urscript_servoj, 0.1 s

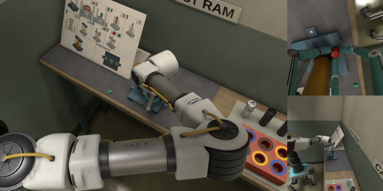R joints 103 73 -124 121 81 -57 -71, 492 -341 43, 13 16 -98, -49 87 8, 21, tips 0 -17 199, 14 8 199, -15 9 200. Torso joints 427. Base. Camera -74 -487 938, 54 17 -82, 29 -96 0
servoj([1.7934, 1.2773, -2.1710, 2.1118, 1.4194, -0.9988, -1.2313])
rq_move(224)
set_thumb([0.000, -0.017, 0.199])
set_index([0.014, 0.008, 0.199])
set_middle([-0.015, 0.009, 0.200])
set_torso([0.427])
set_base([0.000, 0.000, 0.0000])

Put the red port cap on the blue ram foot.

servoj([1.7947, 1.2779, -2.1703, 2.1135, 1.4198, -1.0006, -1.2307])
rq_move(218)
set_thumb([0.000, -0.019, 0.199])
set_index([0.016, 0.009, 0.199])
set_middle([-0.017, 0.010, 0.200])
